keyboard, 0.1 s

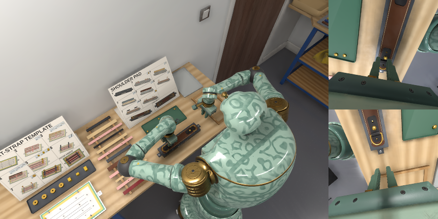R 216 1176 733, -1 100 0, -61 0 79, 18. L -9 1211 567, 0 100 -1, 61 -1 -79, 18. Base. Camera 1277, -2 84 55, 100 3 0

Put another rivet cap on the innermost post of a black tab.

L> a13 r1 w12 e2
